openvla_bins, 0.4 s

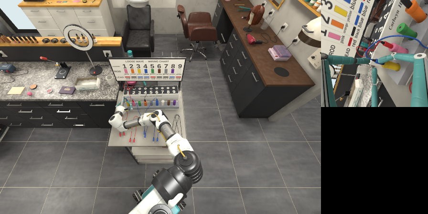R -311 -76 1270, 10 -63 77, -13 76 64, 25, tips 0 -20 167, 17 8 167, -15 9 167. Base. Head -42 57. Camera 2043, 0 -53 -85

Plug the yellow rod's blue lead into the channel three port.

128 128 128 128 128 128 36 128 131 128 126 128 128 128 128 128 128 128 128 128 128
